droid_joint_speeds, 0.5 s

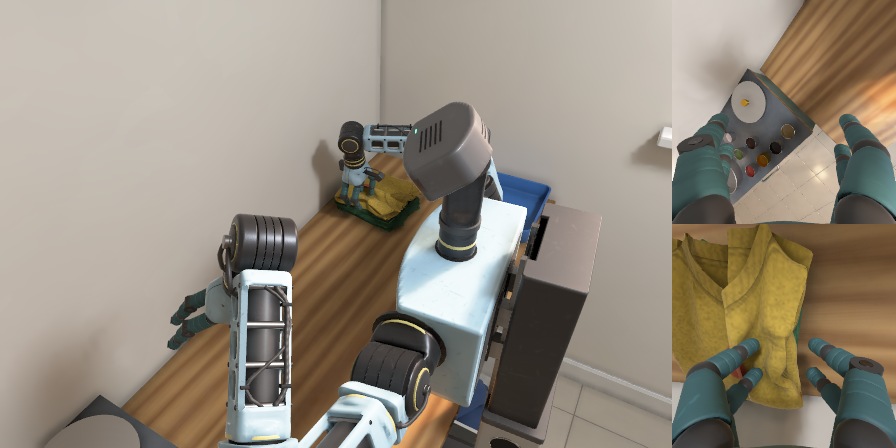R joints 63 77 -65 97 75 -93 -64, 447 -467 77, -2 -17 -98, 13 98 -17, 50, tips 19 -33 131, 19 33 131, -19 33 131, -19 -33 131. L joints 170 81 -107 127 119 -115 85, 299 310 401, 42 3 -91, -75 -56 -37, 112, tips 19 66 131, 19 -66 131, -19 -66 131, -19 67 131. Torso joints 623. Base. Camera -82 653 987, 37 -68 -63, -89 -45 -4

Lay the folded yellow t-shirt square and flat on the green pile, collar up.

[0.02, 0.00, 0.02, 0.01, 0.01, -0.04, 0.00, 0.55, 0.000, 0.000, 0.000, 0.000, 0.000, 0.000, 0.000, 0.000, 0.000, 0.000, 0.000, 0.000, 0.00, 0.00, 0.00, 0.00, 0.00, 0.00, 0.00, 0.00, 0.000, 0.000, 0.000, 0.000, 0.000, 0.000, 0.000, 0.000, 0.000, 0.000, 0.000, 0.000, 0.000, 0.000, 0.000, 0.000]
